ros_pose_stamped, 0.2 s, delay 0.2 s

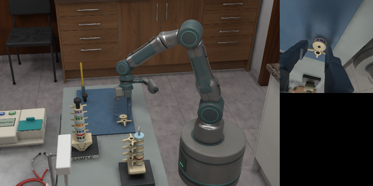R 440 -94 897, -1 30 -95, -100 -4 0, 53. Base. Camera 614 1538 2044, -12 -84 -53, -99 14 0
pose: {position: {x: 0.4398, y: -0.0939, z: 0.8967}, orientation: {x: -0.711, y: 0.686, z: 0.107, w: 0.107}}
gripper: {position: 0.0531}
base: {forward: 0.0000, left: 0.0000, turn_left: 0.000}

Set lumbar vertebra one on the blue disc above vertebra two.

pose: {position: {x: 0.4401, y: -0.0952, z: 0.8782}, orientation: {x: -0.711, y: 0.686, z: 0.107, w: 0.107}}
base: {forward: 0.0000, left: -0.0001, turn_left: 0.000}
